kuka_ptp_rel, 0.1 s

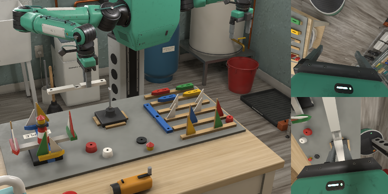R joints 54 103 -48 115 99 -92 -59, 384 -564 1041, 1 -1 -100, -97 26 -1, 25. L joints 105 58 -87 120 -75 100 -116, 471 261 1095, 0 1 -100, 0 100 1, 110. Torso joints 615. Base. Camera 1748 -1349 1833, -68 55 -48, 62 78 1

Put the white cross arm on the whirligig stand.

R: PTP_REL {A1 0.00, A2 -3.42, A3 1.94, A4 1.48, A5 -0.81, A6 -2.30, A7 4.24}
R: GRIP(0.4)
